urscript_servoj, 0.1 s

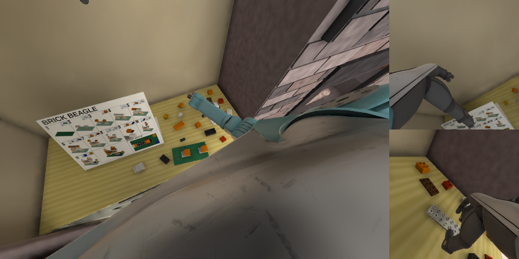R joints 23 13 -18 67 -18 -93 109, 439 -359 744, 0 1 -100, -11 -99 -1, 30, tips 16 16 107, 16 78 108, 6 44 74. L joints 107 -5 -56 63 50 -107 54, 542 -31 1323, 0 0 -100, -100 0 0, 96, tips 15 12 123, 21 -106 124, 4 -106 125. Torso joints 380. Base. Camera 100 -34 1417, 40 -25 -88, -53 -85 0
servoj([0.3994, 0.2194, -0.3112, 1.1613, -0.3070, -1.6266, 1.8979]) # right
rq_move(175) # right
set_thumb([0.016, 0.016, 0.107]) # right
set_index([0.016, 0.078, 0.108]) # right
set_middle([0.006, 0.044, 0.074]) # right
servoj([1.8636, -0.0836, -0.9749, 1.1035, 0.8759, -1.8694, 0.9455]) # left
rq_move(0) # left
set_thumb([0.015, 0.012, 0.123]) # left
set_index([0.021, -0.106, 0.124]) # left
set_middle([0.004, -0.106, 0.125]) # left
set_torso([0.380])
set_base([0.000, 0.000, 0.0000])

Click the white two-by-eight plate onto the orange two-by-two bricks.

servoj([0.4065, 0.2083, -0.3136, 1.0896, -0.3139, -1.5689, 1.9204]) # right
rq_move(186) # right
set_thumb([0.017, 0.020, 0.107]) # right
set_index([0.017, 0.073, 0.107]) # right
set_middle([0.006, 0.044, 0.073]) # right
